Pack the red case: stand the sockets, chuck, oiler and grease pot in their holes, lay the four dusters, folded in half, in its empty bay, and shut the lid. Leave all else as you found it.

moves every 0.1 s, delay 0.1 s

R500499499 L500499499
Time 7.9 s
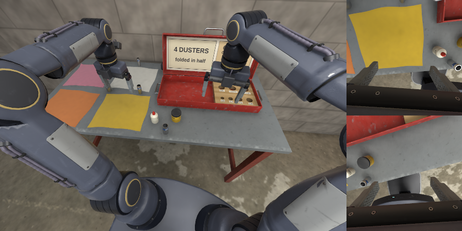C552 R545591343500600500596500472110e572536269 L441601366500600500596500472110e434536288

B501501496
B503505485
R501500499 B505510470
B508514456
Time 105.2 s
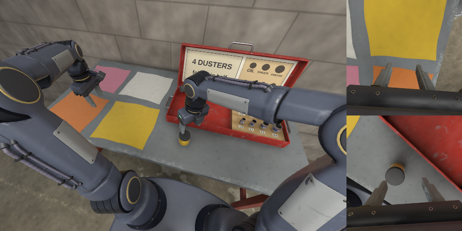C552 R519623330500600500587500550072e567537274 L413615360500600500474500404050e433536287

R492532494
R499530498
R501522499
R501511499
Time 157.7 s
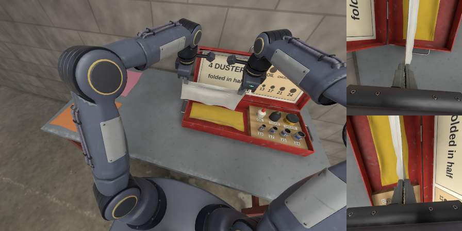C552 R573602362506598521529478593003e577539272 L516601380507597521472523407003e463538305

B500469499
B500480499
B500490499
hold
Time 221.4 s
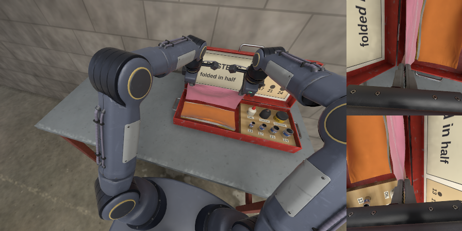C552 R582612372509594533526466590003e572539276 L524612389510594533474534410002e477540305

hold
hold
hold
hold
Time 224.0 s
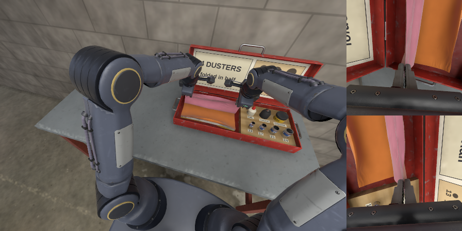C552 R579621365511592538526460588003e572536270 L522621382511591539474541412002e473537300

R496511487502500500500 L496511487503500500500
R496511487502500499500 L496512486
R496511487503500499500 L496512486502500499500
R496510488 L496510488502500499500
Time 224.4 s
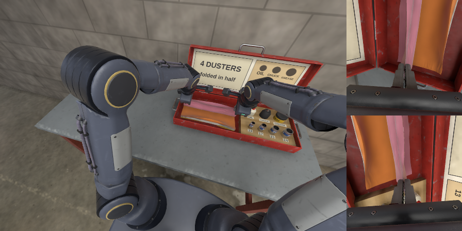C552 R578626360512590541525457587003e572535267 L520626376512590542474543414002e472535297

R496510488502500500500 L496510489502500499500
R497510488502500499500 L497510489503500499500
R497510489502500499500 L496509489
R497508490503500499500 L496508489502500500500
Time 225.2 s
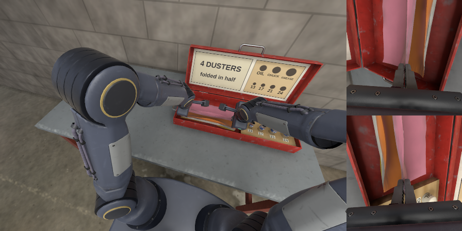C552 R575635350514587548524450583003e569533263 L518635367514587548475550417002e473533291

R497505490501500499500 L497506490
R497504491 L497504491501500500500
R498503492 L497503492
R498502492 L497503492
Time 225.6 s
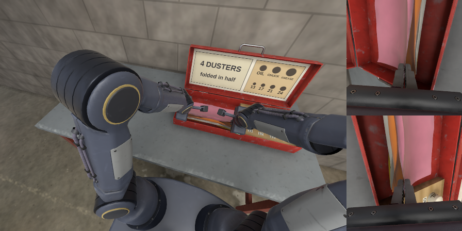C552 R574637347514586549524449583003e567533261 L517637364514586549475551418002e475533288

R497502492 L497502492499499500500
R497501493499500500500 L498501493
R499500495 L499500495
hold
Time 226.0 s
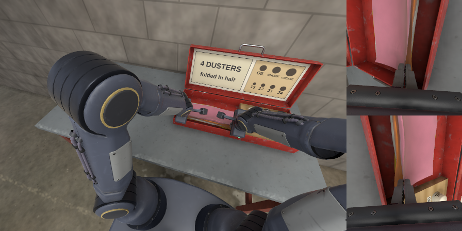C552 R573638344514587548524450583003e567532260 L516638360514586549476550417002e475533286

hold
L499499500
hold
hold
hold
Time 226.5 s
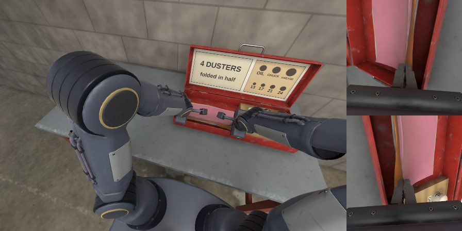C552 R573638343514587548524450583003e567532260 L516638360514586548476550417002e475533286

L499500500
hold
hold
L499499499
hold
R499499499500500500511 L499499499500500500512
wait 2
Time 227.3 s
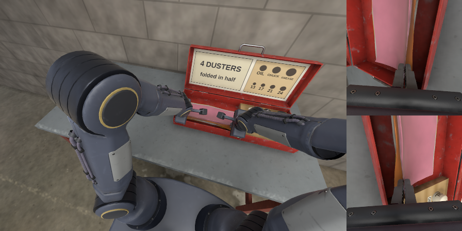C552 R573638343514587548524450583003e567532260 L515638360514586548476550417002e475533286

hold
hold
hold
hold
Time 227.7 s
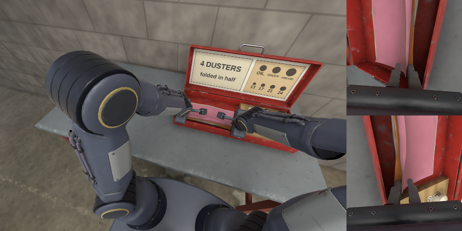C552 R573638343514587548524450583014e567532260 L515638360514586548476550417014e475533286

hold
R499495496 L499494496499501500500e496498495
R497489493 L498488492e490496492
R497484491499501501500 L498484490499500500500e484496492
R497483492498501501506 L497483492498499501506
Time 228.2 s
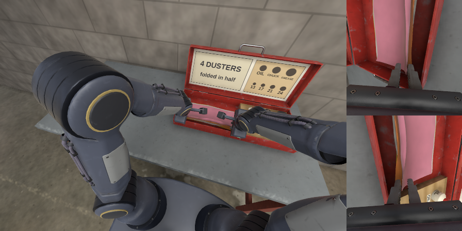C552 R572635342514587548524450583014e568532257 L515635358514587547475550417014e473532284

R497480493496500501500 L497480493496500502500
R496477493493500502512 L496478493493500502512
R496475494492500502500 L495476494492500502500
R496474496493500502500 L496474496493500502500
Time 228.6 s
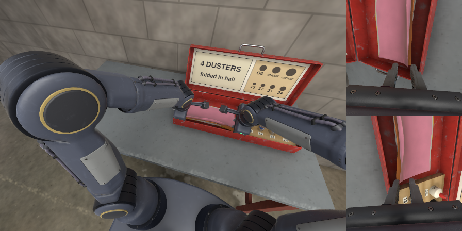C552 R571626339512591541526458587026e573531250 L513626356512591541474542413026e464531283

R497475498 L498474498496500501500
R499476501 L500476500
R501476503502500500500 L501477503502500500500
R502479505503500499500 L501479505503500499500
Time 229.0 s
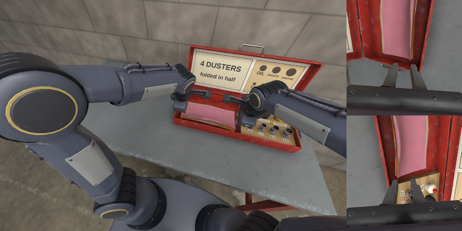C552 R570616339511592537526462589026e576532246 L513616355511593536474538411026e457530282

R501487503 L501487503
R500495501 L500495501501500500500
hold
hold
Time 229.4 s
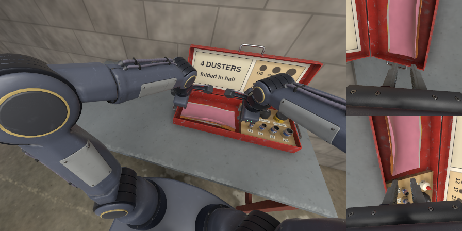C552 R571611340511591539526460588026e576532244 L513611357511592538474540412026e455530281

hold
hold
L500500499
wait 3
R504491502502500499500 L504501500499500500496
R510481506504500499500 L510503502498500501488
R515472510505500499500 L516506503496500501500
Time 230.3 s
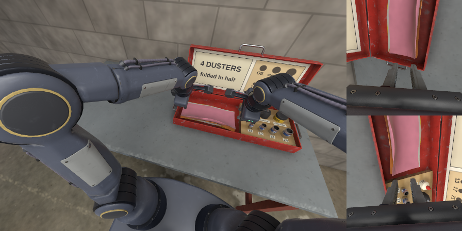C552 R572610340512591540526458587026e577532244 L514611357511592538474540412026e457530282

R519466512506500498500 L520507503495500501483
R520462513507499498500 L520508503494500502500
R518463514507499498500 L520508502494500501500
R517464517507500498500 L520509502495500501500
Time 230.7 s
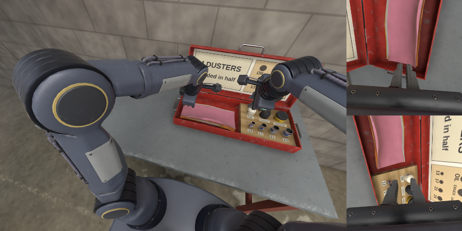C552 R579596346514587548524451583026e579532241 L522615359509595531473532409008e467531286

R516466521507500497500 L520509501496500501500e527507509
R514469527508500497500e490498514 L521510500496500501500
R510472532508500498500 L520510500496500501503
R505476537508500498500 L519511500496500501503
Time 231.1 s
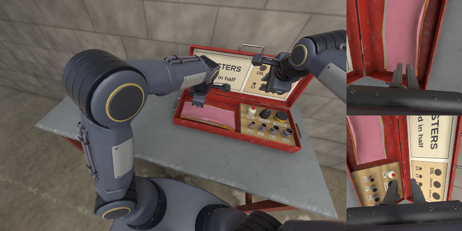C552 R586583354516582555523443579026e577532244 L530618360507597525473526407008e478534291

R503482539508500497500 L518511499496500501503
R501484540508500497500 L519511497497500501500
R500486540507500498500 L519511498497500501497
R499487541507500498500 L520511498496500501500
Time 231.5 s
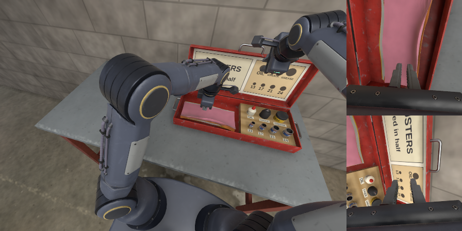C552 R588573373519573565520432571026e572532256 L540624359505598518472519406011e487538295

R499488541508500498500 L519511498496500500500
R499488537507500498500 L517510497497500500500
R498489533506500498497 L515509498498500501500
R499491526505500498497 L512507498498500501500
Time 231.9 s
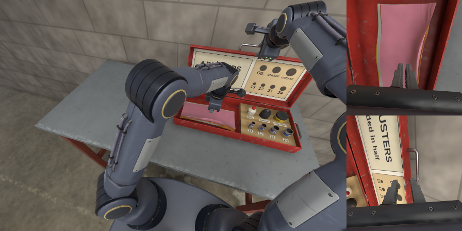C552 R588568391521566572518425563026e568536270 L549629359504599513472513405005e494543299

R499493519504500499500 L508505498498500500500
R499496509 L504502499
R498498502
R499498499501500500500
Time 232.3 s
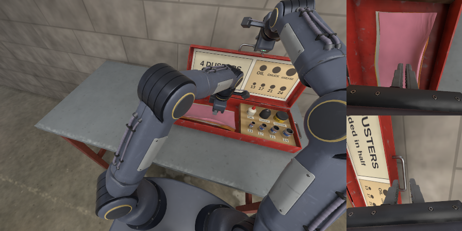C552 R588565399522562576517421559023e566539278 L553632358503599510472511405005e498546301

hold
hold
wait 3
L499498500
hold
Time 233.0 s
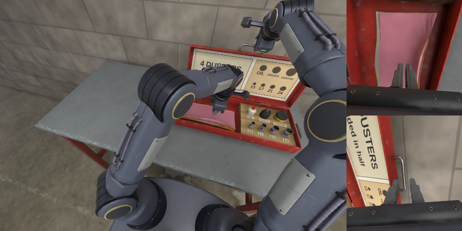C552 R588565400522561576517421559023e566539277 L553632358503599510472511405005e498546301

hold
hold
L499502497499500500500
L499505496
L498508494498500501500
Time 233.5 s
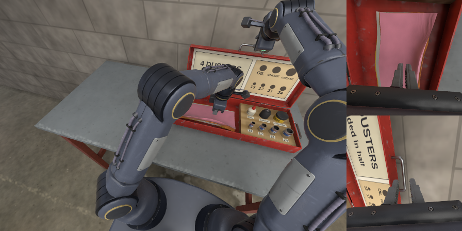C552 R588565400522561576517421559023e566539277 L553632358503599510472511405005e498546301

L498510493497500501500
L497510492497500501500
L497510490497500501500
L497508489497500501500
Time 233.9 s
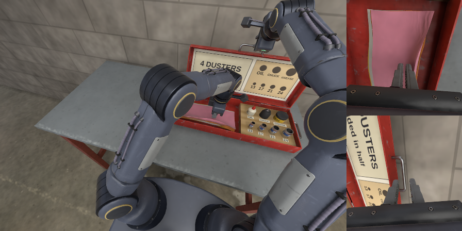C552 R588565400522561576517421559023e566539277 L552636356502600506472506404005e498547302

L497507489498500501500
L497506489498500501500
L497504490498500500500
L497503492498500500500
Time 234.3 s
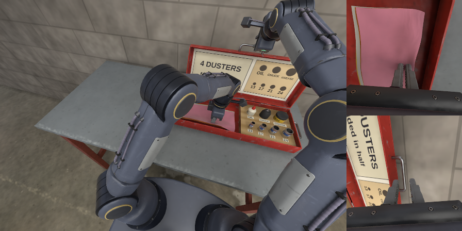C552 R588565400522561576517421559023e566539277 L551640351500600502472502404005e499547302

L498502494
L499501496
hold
L499499499500500500497
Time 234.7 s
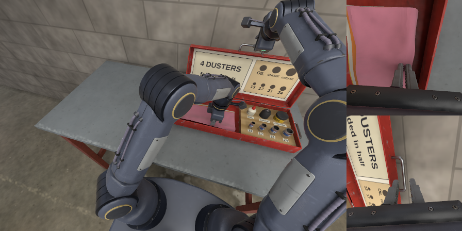C552 R588565400522561576517421559023e566539277 L550641349500600500472500404005e498547301

hold
hold
hold
L499500500500500500507
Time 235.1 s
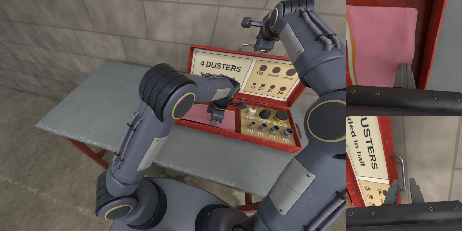C552 R588565400522561576517421559023e566539277 L550641349500600500472500404000e498547301

hold
L499499499
hold
hold
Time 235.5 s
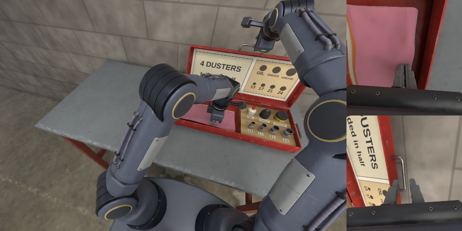C552 R588565400522561576517421559023e566539277 L550641349500600500472500404004e498547301

hold
L500489499
L500477500e497496495
R499499498 L499467500e494493493
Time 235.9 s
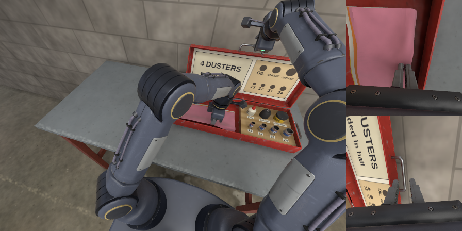C552 R588565400522561576517421559023e566539277 L550638348500600500472500404004e498546301

L497461499500500500505e491492493
R499499499 L490458498500499500500
L480463497500498500516
L470473497500497500500
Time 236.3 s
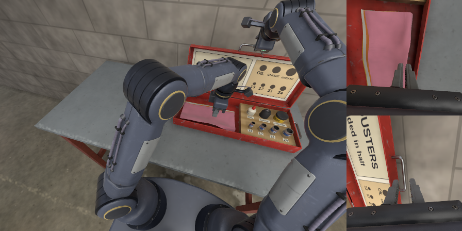C552 R588565399522561576517421559023e566539277 L547621348500600500473500404012e493542297

L462484495500496500512
L458491495500495501500
L456493495500495501511
L455493495499495500500
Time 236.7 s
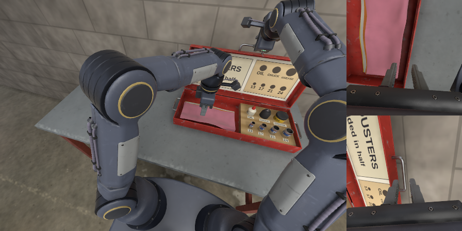C552 R588565400522561576517421559023e567539277 L531615347500600500479500402038e480536293

L456493494499495500510
L456494495500495501500
L457494494500495500511
L457493495500495500500e468496487
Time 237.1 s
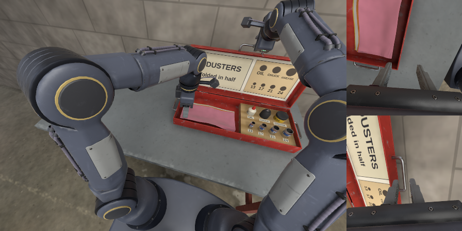C552 R588565400522561576517421559023e567539277 L512612344500600500487500401059e464532288

L456493495500496501511
L457493494500496501500
L455493495500495500510
L456494495500495500500
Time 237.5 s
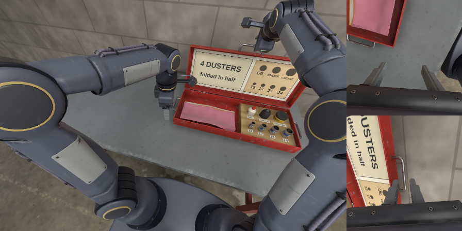C552 R588565400522561576517421559023e567539278 L493609342500600500493500400082e449531283

L457494495500495501512
L458493494500495501500
L457493494500495501508
L460494495500496500500
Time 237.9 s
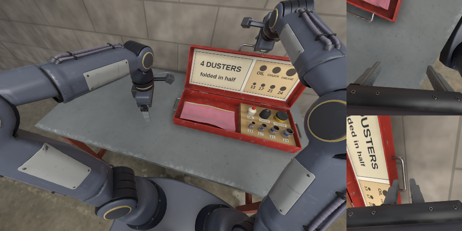C552 R588565400522561576517421559023e567539278 L474607340500600500501500400104e433534277

L466495496500497500505
L473496496500497501500
L480497497
L490498498500499500500
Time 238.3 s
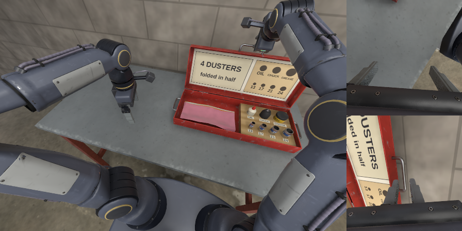C552 R588565400522561576517421559023e567539278 L461605339500600500506500400110e422538271

hold
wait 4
L501499499
hold
hold
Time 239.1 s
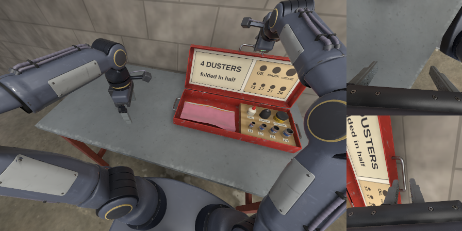C552 R588565400522561576517421559023e567539278 L459605339500600500507500400110e421539270

hold
R502503503
R503506507
R505510512
R506513515
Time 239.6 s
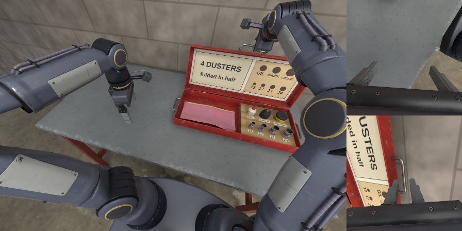C552 R589567402522561576517421559023e567540279 L459605339500600500507500400110e421539270

R506512514500500499500
R504510512 L501499498
R503508509500501500500
R503506507
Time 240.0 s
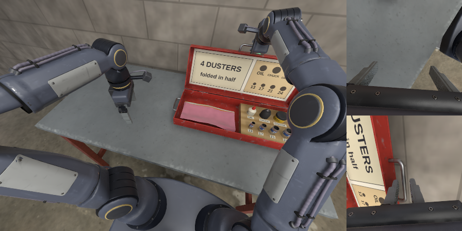C552 R591572408522561576517421559023e567544286 L459605338500600500507500400110e421539270

hold
R501500500
hold
hold
hold
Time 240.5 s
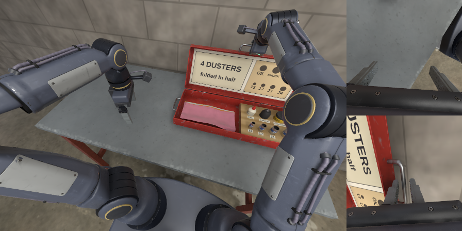C552 R592574410523561576517421559023e567546288 L459605338500600500507500400110e421539270

hold
hold
R501499498
hold
hold
hold
R500499499500500500477
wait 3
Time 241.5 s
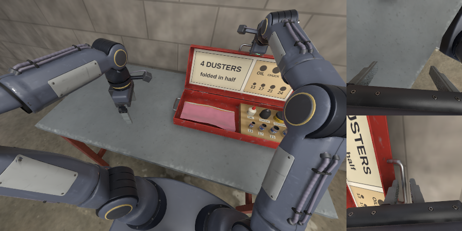C552 R592574410523562575517421559023e568546288 L459605338500600500507500400110e421539270

hold
hold
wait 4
R500498498
R500497496
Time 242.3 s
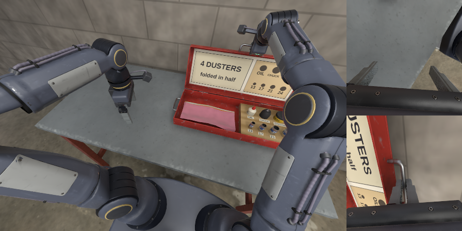C552 R592574410523562575518421559009e567546288 L459605338500600500507500400110e421539270

R499497494
R499496493499499500500
R499496493
R499497493
